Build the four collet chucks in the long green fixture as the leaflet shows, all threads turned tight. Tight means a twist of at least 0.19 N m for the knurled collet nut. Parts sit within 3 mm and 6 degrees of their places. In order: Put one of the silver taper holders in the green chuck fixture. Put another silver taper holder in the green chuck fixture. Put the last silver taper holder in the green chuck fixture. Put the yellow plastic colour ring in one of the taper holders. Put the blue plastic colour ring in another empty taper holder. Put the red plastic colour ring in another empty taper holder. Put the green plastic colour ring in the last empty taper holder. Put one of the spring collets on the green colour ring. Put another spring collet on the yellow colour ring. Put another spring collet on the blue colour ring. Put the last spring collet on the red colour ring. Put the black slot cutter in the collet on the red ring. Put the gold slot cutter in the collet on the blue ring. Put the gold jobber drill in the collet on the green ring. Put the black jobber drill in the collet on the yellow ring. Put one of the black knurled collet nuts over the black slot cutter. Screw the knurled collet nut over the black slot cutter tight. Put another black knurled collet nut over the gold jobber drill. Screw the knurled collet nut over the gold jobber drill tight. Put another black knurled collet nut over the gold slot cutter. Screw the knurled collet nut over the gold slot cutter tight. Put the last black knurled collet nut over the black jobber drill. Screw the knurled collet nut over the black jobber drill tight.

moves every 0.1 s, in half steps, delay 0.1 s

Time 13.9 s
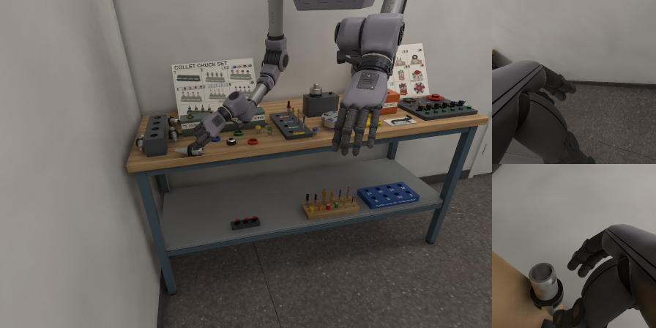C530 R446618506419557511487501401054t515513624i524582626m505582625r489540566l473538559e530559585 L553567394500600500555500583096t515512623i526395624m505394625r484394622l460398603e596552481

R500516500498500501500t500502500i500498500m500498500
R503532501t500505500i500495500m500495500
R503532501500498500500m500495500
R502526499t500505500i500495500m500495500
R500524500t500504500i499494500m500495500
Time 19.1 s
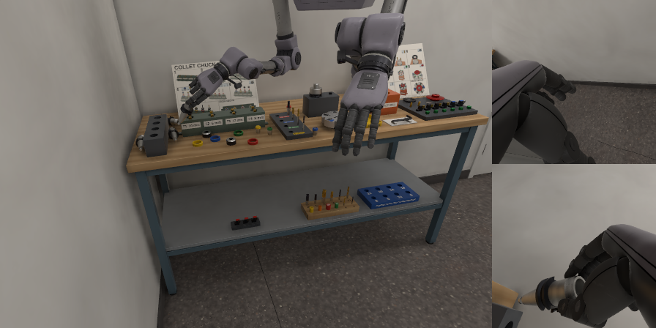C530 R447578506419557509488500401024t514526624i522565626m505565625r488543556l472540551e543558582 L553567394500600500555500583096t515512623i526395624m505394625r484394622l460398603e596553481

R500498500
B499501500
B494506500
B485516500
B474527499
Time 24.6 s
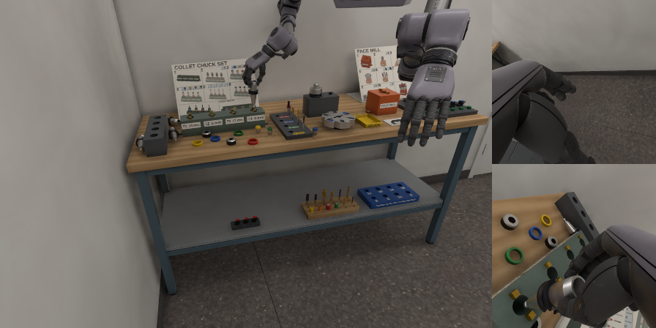C530 R504583579483597519412493453024t515526624i522565626m505565625r488543556l472540551e551508656 L590567401500600500555500583096t515512623i526395624m505394625r484394622l460398603e633553488

hold
hold
hold
R492478496500516500500
R485460493500532500500
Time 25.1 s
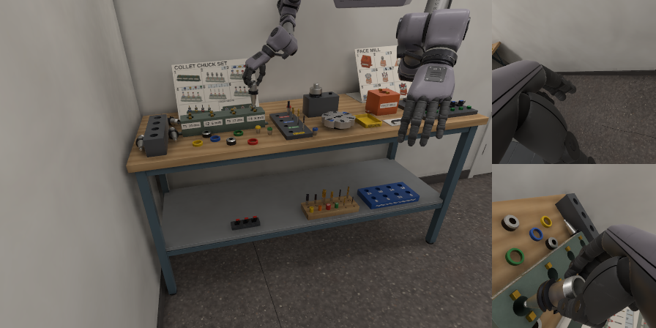C530 R503581579484597519410493457024t515526624i522565626m505565625r488543556l472540551e552510655 L590567401500600500555500583096t515512623i526395624m505394625r484394622l460398603e633553488

R474460486500536500500
R464470483500538500500
R457478479500538500500
R455486476500538500500
R453492476500538500500
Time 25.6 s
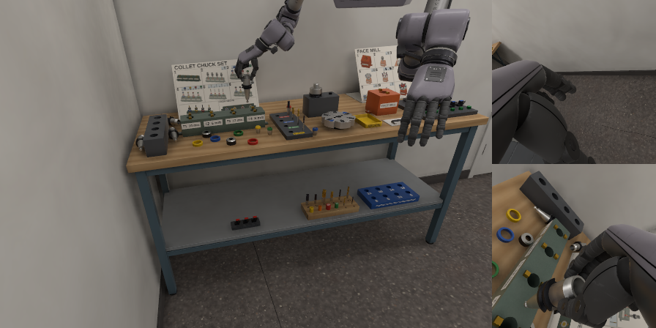C530 R495575575491597523401493487024t515526624i522565626m505565625r488543556l472540551e549523647 L590567401500600500555500583096t515512623i526395624m505394625r484394622l460398603e633553488

R453496476502536499500
R451498477503536501500
R451502477501538502500
R459512481501536502500
R467516486500532500500
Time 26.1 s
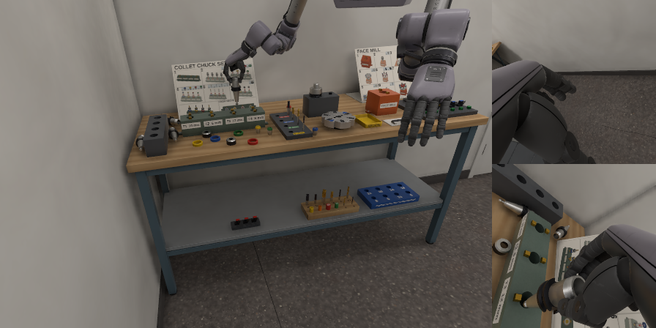C530 R483575569499597525403493522024t515526624i522565626m505565625r488543556l472540551e544543626 L590567401500600500555500583096t515512623i526395624m505394625r484394622l460398603e633553488

R480512490500520500500
hold
hold
R501496502501500502500
R500496500
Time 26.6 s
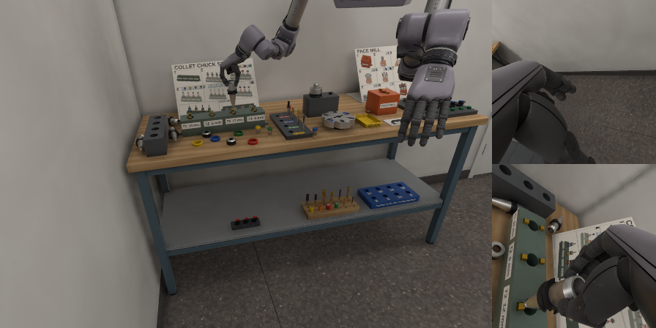C530 R480578567502597525406493534024t515526624i522565626m505565625r488543556l472540551e542548617 L590567401500600500555500583096t515512623i526395624m505394625r484394622l460398603e633553488

hold
hold
B503504497
B507510492
B512519486
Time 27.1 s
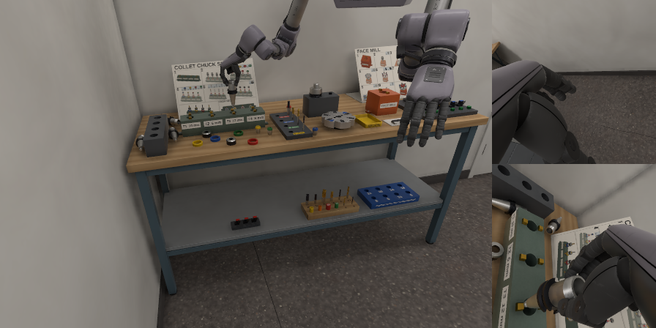C530 R480578567502597525406493534024t515526624i522565626m505565625r488543556l472540551e543548616 L589568401500600500556500583096t515512623i526395624m505394625r484394622l460398603e633553487

B516526480
B520533474
Rt505533487i498480493 B524539470
B528544466
B531548463
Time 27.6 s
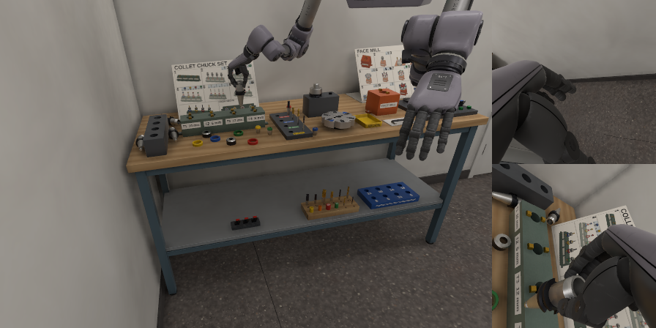C530 R490578561504597524410493543024t515526624i522565626m505565625r488543556l472540551e555548606 L583567385500600500563500577096t515512623i526395624m505394625r484394622l460398603e634552469

B533552460
B535555457
B536557455
B538558454
B538557455
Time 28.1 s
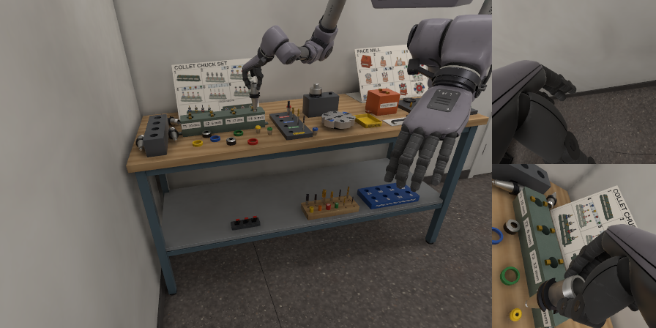C530 R506578548508597523418493557024t516526624i522565626m505565625r488543556l472540551e577548583 L569567359500600500575500566096t515512623i526395624m505394625r484394622l460398603e633552435

B536556457
B534553458
B532550460
B529547464
B526542468
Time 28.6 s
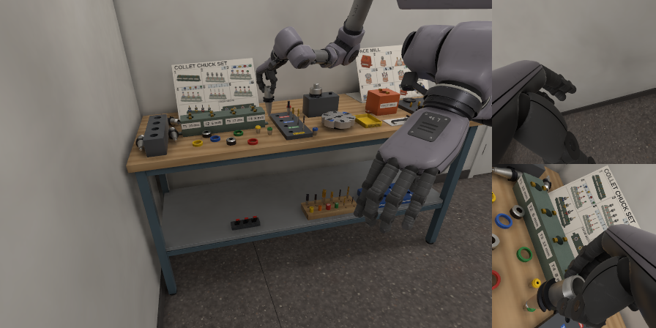C530 R519578533512597522428493569024t516526624i522565626m505565625r488543556l472540551e595548555 L550567336500600500585500553096t515512623i526395624m505394625r484394622l460398603e626552400

B522535472
B518529477
Rt503533487 B514522483
B510515488
B504507495
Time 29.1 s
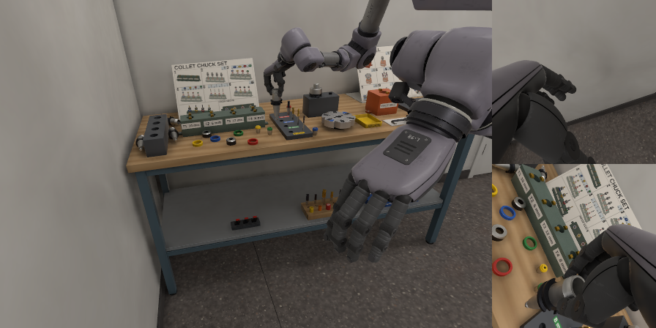C530 R525578523514597521435493576024t516526624i522565626m505565625r488543556l472540551e603548537 L539567324500600500589500545096t515512623i526395624m505394625r484394622l460398603e619552380

hold
hold
hold
hold
hold
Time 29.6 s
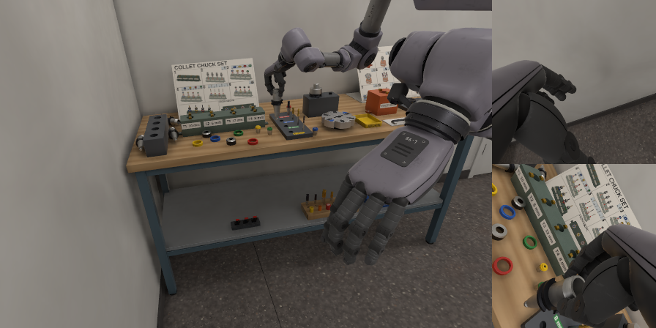C530 R525578523514597521435493576024t516526624i522565626m505565625r488543556l472540551e604548535 L538567324500600500589500545096t515512623i526395624m505394625r484394622l460398603e618553378

R498498505500502500500
R489496527500512500500
R477496555500522500500
R468496577500530500500
R465496585500534500500
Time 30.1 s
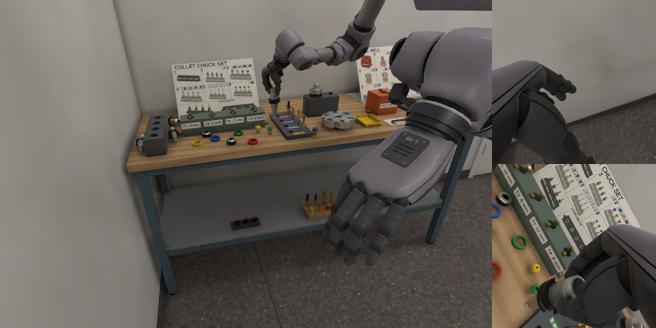C530 R522578531516597519444493583024t516526624i522564626m505565625r488543556l472540551e599542543 L538567324500600500589500545096t515512623i526395624m505394625r484394622l460398603e618553378

R463494587500536500500
R462494590500538500500
R464494589501538502500t502533487
R463496587501536502500
R463498586500536500500
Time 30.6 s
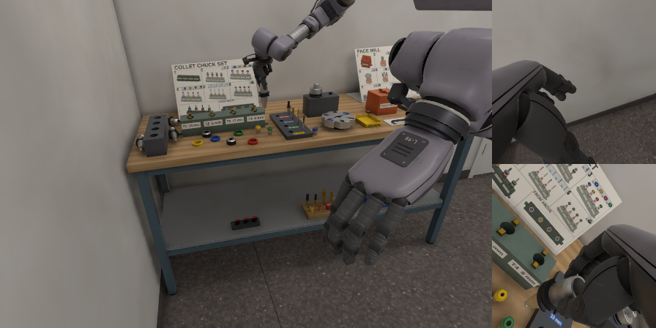C530 R513578555521597512476493597024t515526624i522564626m505565625r488543556l472540551e580513564 L538567324500600500589500545096t515512623i526395624m505394625r484394622l460398603e618553378

R465500585500536500500
R467504580500532500500
R472508570501528502500
R479516554501524502500
R486522537502518499500
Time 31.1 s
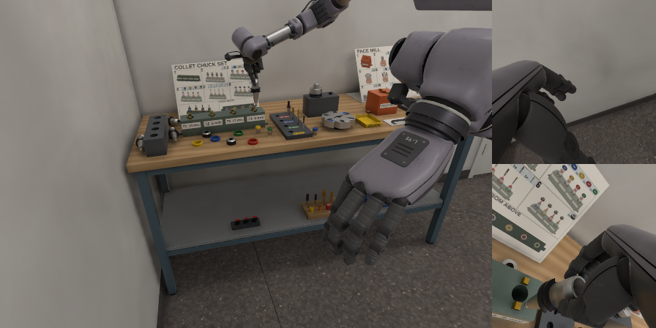C530 R504580577523597504508494600024t514526624i522564626m505565625r488543556l472540551e572514560 L538567324500600500589500545096t515512623i526395624m505394625r484394622l460398603e618553378

R493516517502508499500
hold
hold
hold
hold
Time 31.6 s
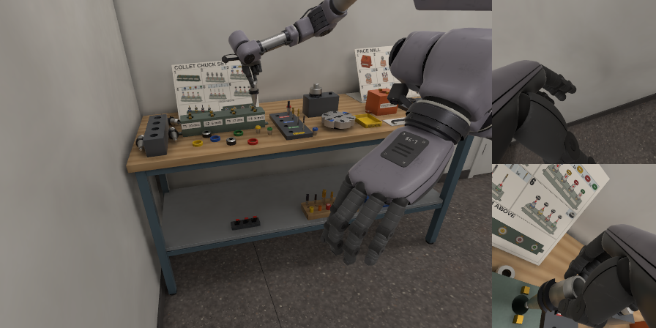C530 R503583580524597503514494599024t514526624i522564626m505565625r488543556l472540551e570521555 L538567324500600500589500545096t515512623i526395624m505394625r484394622l460398603e618553378

hold
R496504501501502502500
R494510500501504502500t505533487
R496518499
R496524501501502502500
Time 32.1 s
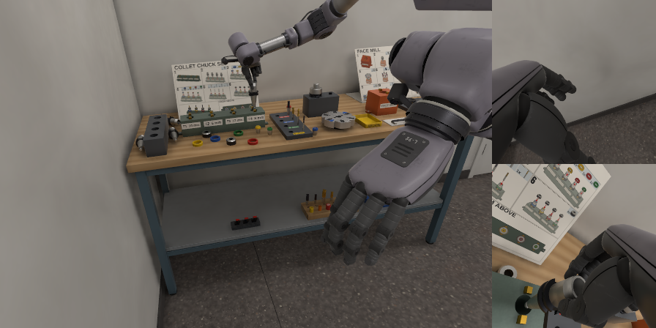C530 R502585580523597503515493599024t515526624i522564626m505565625r488543556l472540551e569524552 L538567324500600500589500545096t515512623i526395624m505394625r484394622l460398603e618553378

R496534501
R498540501
R499540498
R500534500
R498526501
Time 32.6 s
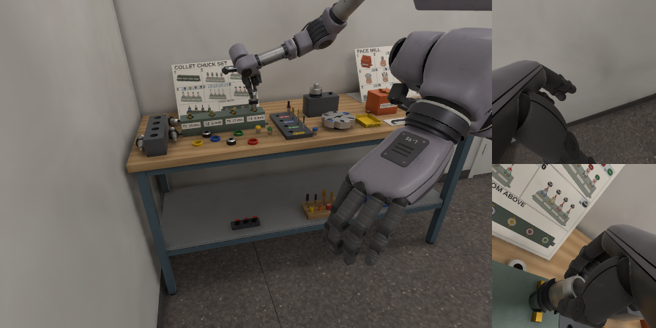C530 R502595580522597503516494598024t515526624i522564626m505565625r488543556l472540551e568531546 L538567324500600500589500545096t515512623i526395624m505394625r484394622l460398603e618553378

R498518501
R498508501
hold
hold
hold
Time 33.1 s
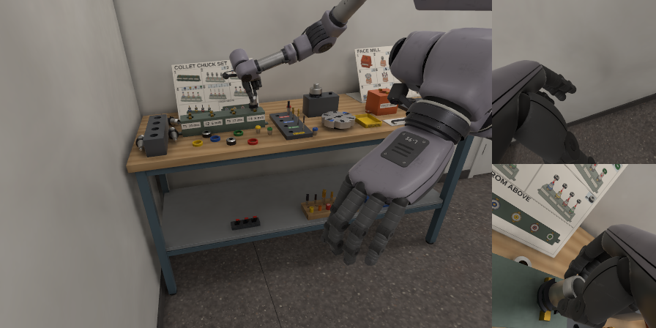C530 R502599580522597503516493598024t515526624i522564626m505565625r488543556l472540551e567534542 L538567324500600500589500545096t515512623i526395624m505394625r484394622l460398603e618553378

hold
hold
R498500501
R498504501
R500508500
R501508502
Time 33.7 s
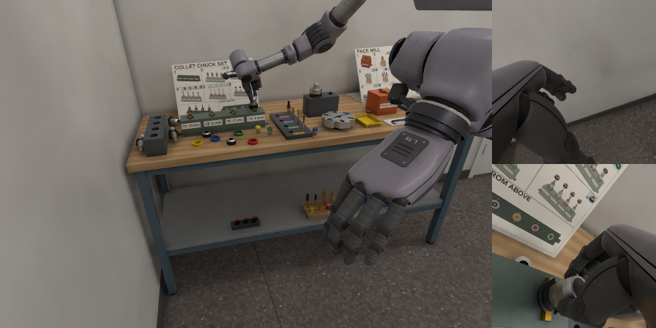C530 R502600580522597503516493598024t515526624i522564626m505565625r488543556l472540551e567534541 L538567324500600500589500545096t515512623i526395624m505394625r484394622l460398603e618553378

R499508503
R498508501
R499506498
hold
R498498501
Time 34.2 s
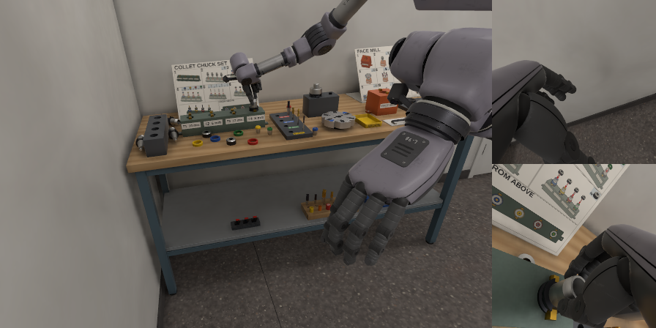C530 R502603580522597503516493598024t515526624i522564626m505565625r488543556l472540551e567535539 L538567324500600500589500545096t515512623i526395624m505394625r484394622l460398603e618552378

hold
hold
R498500501t502518495i499490497m500493497
Rt500499500i500499500m500499500
Ri500501500m500501500
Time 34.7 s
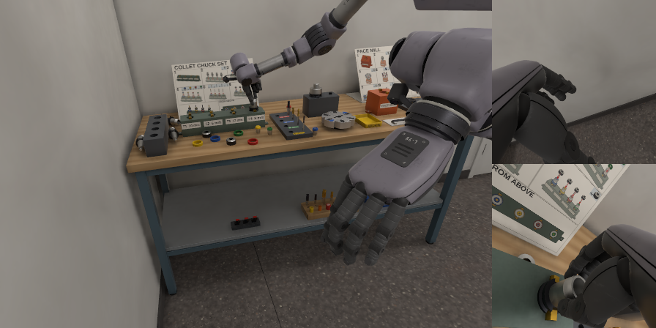C530 R502603580522597503516493598026t514525624i522565626m505566625r488543556l472540551e566535539 L538567324500600500589500545096t515512623i526395624m505394625r484394622l460398603e618552378

hold
R499500498t501500500i500501500m500501500
R499498498
R500490500t500496499i500505499m500504499
R500480500t500494500i501510499m500508500r500498505l500499504
R500468500t500492500i501512499m500512500r500499505
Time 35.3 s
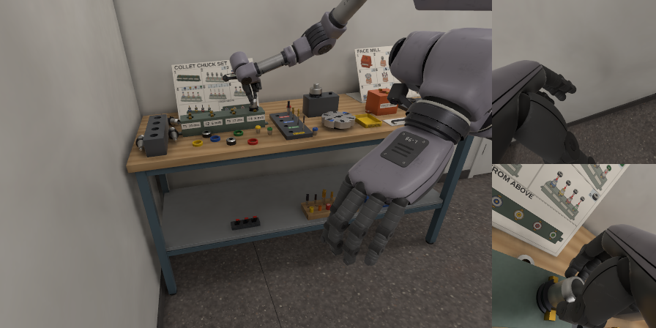C530 R502601580522598503516493598033t515522624i522569626m505570625r488543556l472540551e567535540 L538567324500600500589500545096t515512623i526395624m505394625r484394622l460398603e618553378

R502464499t500495500i501507500m500507500r500499505l500499505
R500476500t500498500i500502500m500502500r500499505l500499504
R500492500r500499505l500499504
Ri500499500
hold
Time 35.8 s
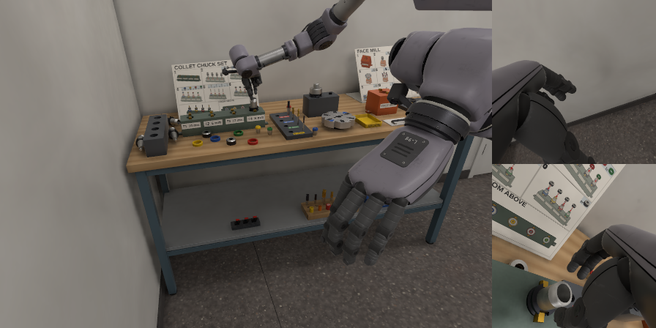C530 R502595580522598503516493598047t515516624i523578626m505578625r489540565l473538559e568531545 L538567324500600500589500545096t515512623i526395624m505394625r484394622l460398603e618553378

hold
R500500500
hold
R501500502
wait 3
R500498500
R500496500
R500496500
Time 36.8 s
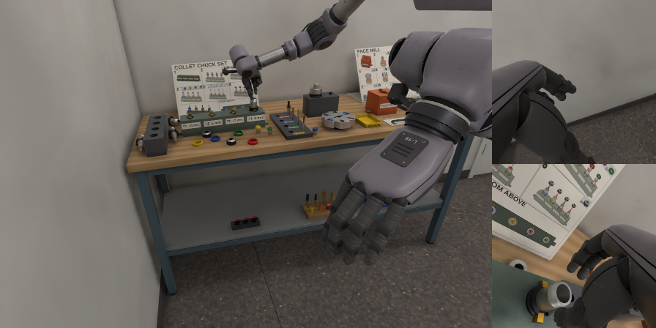C530 R502595580522597503516493598047t515516624i523578626m505578625r489540566l473538559e568531545 L538567324500600500589500545096t515512623i526395624m505394625r484394622l460398603e618553378

hold
hold
R505474507501500497500t500502500i500498500m500498500
R509448518502500495500t500505500i500495500m500495500
R511432530504502492500t500508500i500495500m500495500
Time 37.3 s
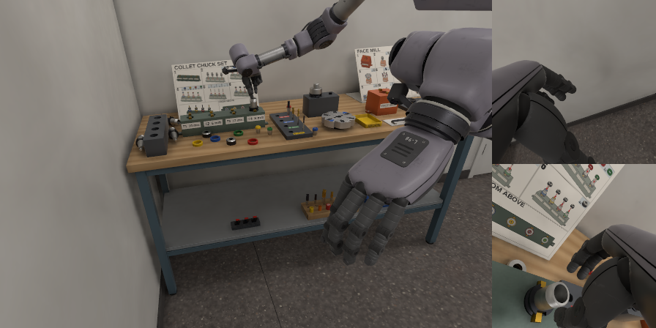C530 R503593580523597503516493598046t515516624i523577626m505577625r489540566l473538559e569530547 L538567324500600500589500545096t515512623i526395624m505394625r484394622l460398603e618553378

R515440535504502492500t500504500i499495500m500495500
R513474531502502493500t500504500i499494500m500495500
R509510524501502496500t500504500m500495500
R503518509t500502500i500498500m500499500
R501506502502500499500t501512497i500494498m500494498r500500498l500500499
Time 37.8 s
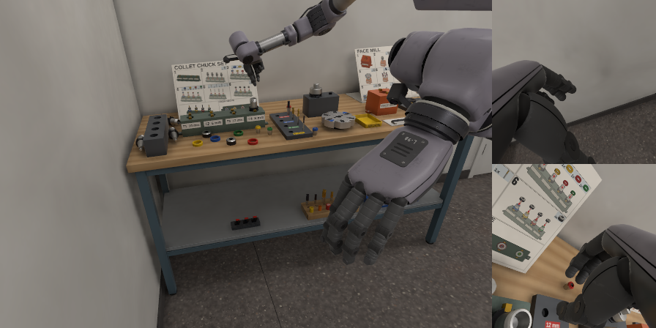C530 R506583589528596505517489598030t515524624i522568626m505569625r489540566l473538559e569521555 L538567324500600500589500545096t515512623i526395624m505394625r484394622l460398603e618553378

Rt500501500i500500499m500499500r500500501l500499500
Ri500501500r500500501
Rm500502501l500500501 B500499501
B501493508
B502482521
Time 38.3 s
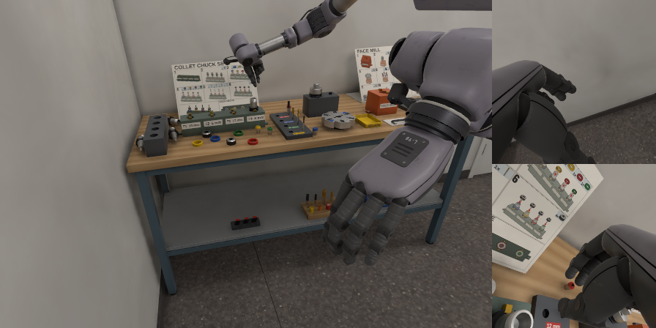C530 R506584589529596506517489598026t515526624i522568625m505567625r489540566l473537560e567522554 L538567324500600500589500545096t515512623i526395624m505394625r484394622l460398603e618553379

B504470535
B507459548
B509450559
B510444566
B511440570
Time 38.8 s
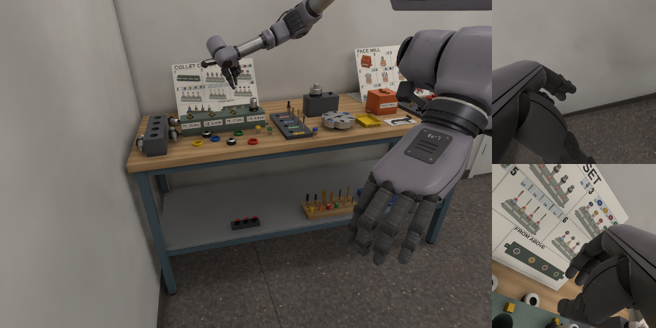C530 R476584582527596510502488599027t515526624i522568625m505567625r489540566l473538560e543522557 L546567325500600500582500557096t515512623i526395624m505394625r484394622l460398603e617553390

B512439572
B511443568
B510448563
B508455554
B506463544
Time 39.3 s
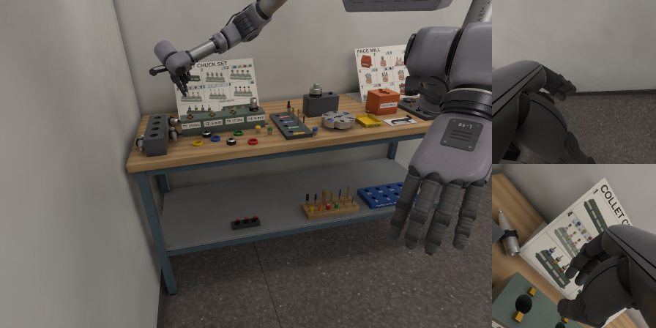C530 R420584558524595518474488596027t515526624i522568625m505567625r489540566l473538560e488522551 L560567331500600500563500578096t515512623i526395624m505394625r484394622l460398603e609553414

B504475530
B502488515
hold
hold
hold
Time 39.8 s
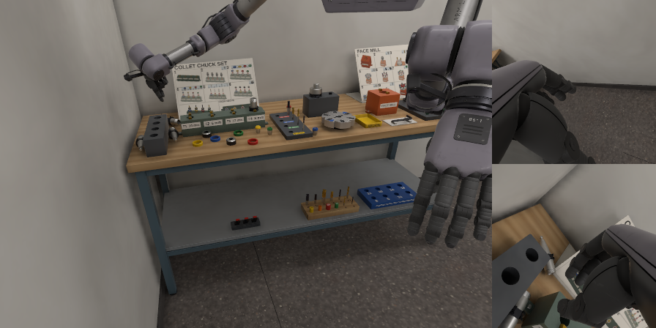C530 R406584548522596520467489594027t515526624i522568625m505567625r489540566l473538560e478522548 L563567333500600500556500583096t515512623i526395624m505394625r484394622l460398603e607553419

hold
hold
hold
R508502493498480482500
R514504486495460463500
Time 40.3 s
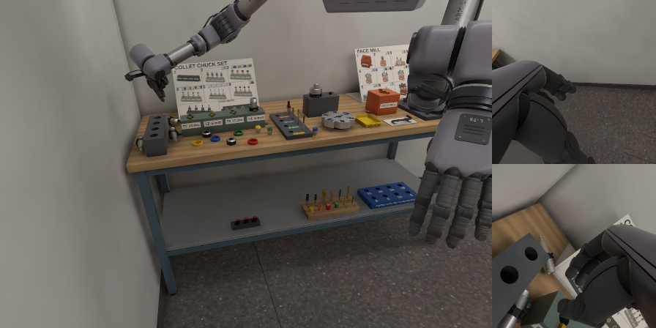C530 R407584548523595520465489593027t515526624i522568625m505567625r489540566l473538560e479522548 L563567333500600500556500583096t515512623i526395624m505394625r484394622l460398603e607553419

R514500485496452459500
R509494484497452461500
R506492487497452461500
R506490487499450460500
R505488490499448460500
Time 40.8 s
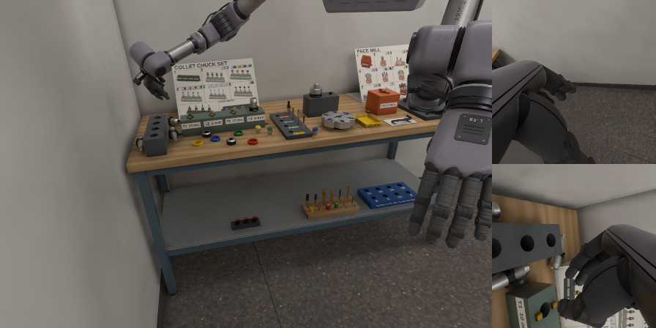C530 R411582545546582533428513568027t515526624i522568625m505567625r489540566l473538560e478520550 L563567333500600500556500583096t515512623i526395624m505394625r484394622l460398603e607552419

R504486492499450460500
R502486493499450462500
R502488493499450462500
R503490497499448462500
R501492497500448464500
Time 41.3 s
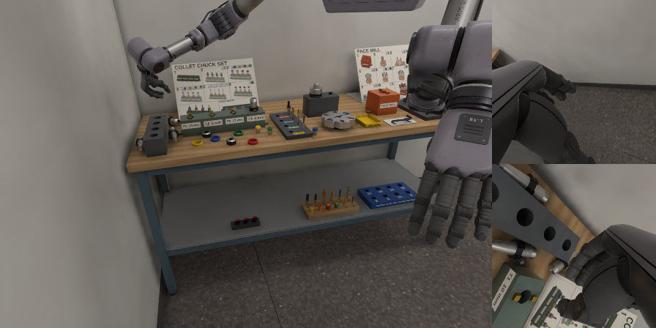C530 R412578544552564557415544528027t515526624i522568625m505567625r489540566l473538560e477519550 L563567333500600500556500583096t515512623i526395624m505394625r484394622l460398603e607552419

R502492499502450463500
R501492497502450463500
R500494500502448463500
R498496501500448464500
R498500501500448464500
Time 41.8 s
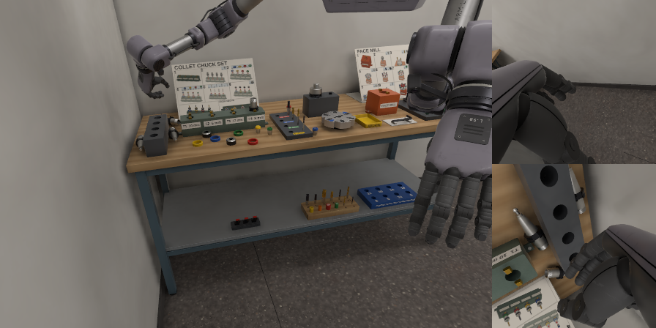C530 R411576544534546582434574486027t515526624i522568625m505567625r489540566l473538560e477517551 L563567333500600500556500583096t515512623i526395624m505394625r484394622l460398603e607553419

R496500501502448463500
R498504501502448465500
R498506501501446466500
R496508501501446466500
R496510501500448464500
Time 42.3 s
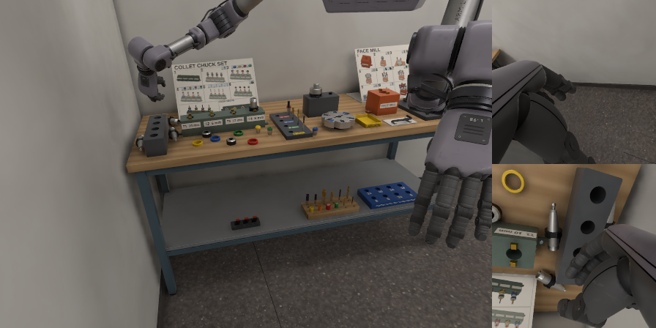C530 R410576545506539592472589464027t515526624i522568625m505567625r489540566l473538560e477517551 L563567333500600500556500583096t515512623i526395624m505394625r484394622l460398603e607553419

R497514499500448464500
R497516499499446467500
R499520498499448467500
R499520498499448468500
R501526497497446467500
